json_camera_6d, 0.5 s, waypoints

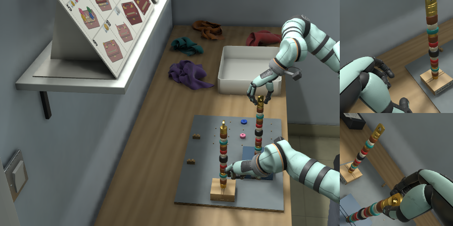R 302 -39 1680, 5 84 54, -100 5 2, 20, tips 13 23 104, 18 56 105, 3 56 105. L 217 192 1498, 12 54 84, 98 6 -18, 29, tips 13 -11 91, 13 -68 91, 5 -37 62. Base. Camera 1176, -5 -84 -54
{"right": {"position": [0.302, -0.039, 1.680], "rotation": [0.012, 0.540, -0.842, -0.999, 0.051, 0.018], "gripper": 0.020, "thumb": [0.013, 0.023, 0.104], "index": [0.018, 0.056, 0.105], "middle": [0.003, 0.056, 0.105]}, "left": {"position": [0.217, 0.192, 1.498], "rotation": [0.149, -0.842, 0.518, 0.981, 0.061, -0.182], "gripper": 0.029, "thumb": [0.013, -0.011, 0.091], "index": [0.013, -0.068, 0.091], "middle": [0.005, -0.037, 0.062]}, "base": [0.000, 0.000, 0.000]}

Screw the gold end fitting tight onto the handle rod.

{"right": {"position": [0.303, -0.041, 1.680], "rotation": [0.897, 0.201, -0.394, -0.440, 0.503, -0.744], "gripper": 0.021, "thumb": [0.013, 0.023, 0.104], "index": [0.018, 0.055, 0.105], "middle": [0.003, 0.056, 0.104]}, "left": {"position": [0.217, 0.193, 1.498], "rotation": [0.148, -0.842, 0.518, 0.981, 0.060, -0.183], "gripper": 0.029, "thumb": [0.013, -0.011, 0.091], "index": [0.013, -0.067, 0.091], "middle": [0.005, -0.037, 0.062]}, "base": [0.000, 0.000, 0.000]}
